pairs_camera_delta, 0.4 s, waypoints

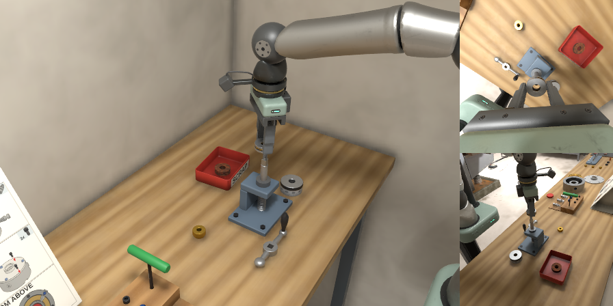R 75 -24 1016, -2 83 56, -20 -55 81, 41. Camera 747, 2 -83 -56

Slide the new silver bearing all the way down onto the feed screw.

position x=+4 y=+3 z=+2 rotation rx=+0.1 ry=+0.0 rz=-0.3 grip=-10
